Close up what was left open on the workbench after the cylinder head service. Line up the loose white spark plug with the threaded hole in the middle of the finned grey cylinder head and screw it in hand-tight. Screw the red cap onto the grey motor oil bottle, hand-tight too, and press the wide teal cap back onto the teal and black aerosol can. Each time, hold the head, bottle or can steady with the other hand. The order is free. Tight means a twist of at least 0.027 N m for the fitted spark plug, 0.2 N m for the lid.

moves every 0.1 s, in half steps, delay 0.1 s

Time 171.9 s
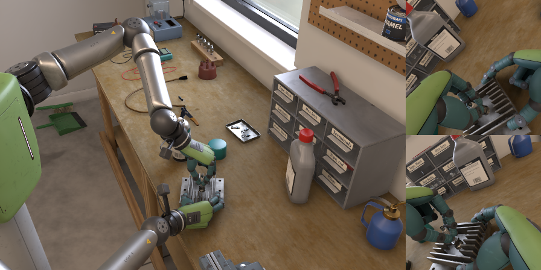C537 R495716453504541591600499496079t515502624i523595626m506595625r490543556l478542551e425685339 L497708465500600500400500508000t521460623i524447625m506449624r489457556l478458551e444626541

Lt495489496i498507498m500504498
Lt495490496
Li498507497r500499500
Lt495489496
L502498498500502500500
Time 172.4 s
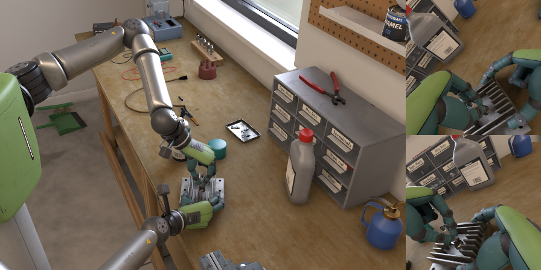C537 R495716453504541591600499496079t515502624i523595626m506595625r490543556l478542551e425685339 L497708465500600500400500509000t521461623i524446625m506449624r490457556l478458551e444626541

hold
Lt495487495
Lt495485494i498508497m500505497
Lt495484493i498509496
Rt500506501i500497501m499497500 Lt497491497i499505498m500503498
Rt500501500i500499500m500499500 Lt500499500i500501500m500501500
Rt500499500i500501500m500501500 Lt500501500i500499500m500499500
Rt500499500i500502500m500502500 Lt499502500i500498500m500498500
R500492498t500498500i500502500m500503500 L500490500t499502500i500498500m500497500
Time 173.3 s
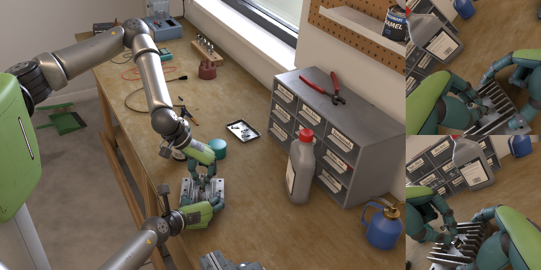C537 R495716453504541591600500496081t515500624i523596626m507596625r490543556l478542551e424685339 L497708464500600500400500509000t522462624i524446625m506449625r490457556l478458551e444626541

R499474492t500497500i500503500m499503500 L500470500t499503500i500497500m500497500
R495454495t500491499i500505499m500508500r500499502l500499501e514464482 L502458516494500501500t497509500i500492500m500488500r500501502l500501501
R487442508t500491499i500506499r500500504l501498505e516460488 L507460549482500503500t496514500i500486500m500481500r500502506l501502505
R478436531502498500500m500504500r500499504l500499504e518472501 L513474579472502504500t496518500i500484500m500481500r500501504l500501503
